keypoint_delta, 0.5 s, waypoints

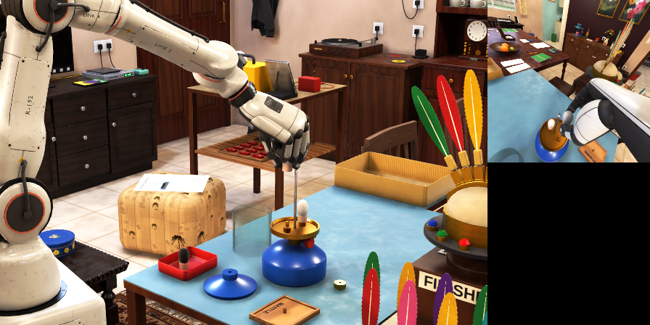R 100 476 1583, 11 93 35, 95 1 -31, 7, tips 20 46 176, 22 85 178, 9 63 91, -14 60 81, -31 59 74. Camera 1549, 0 29 96, 100 0 0

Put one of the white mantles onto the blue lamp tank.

R492610504524500494508500491t500507498i501494498m500499501r500500501l501500501
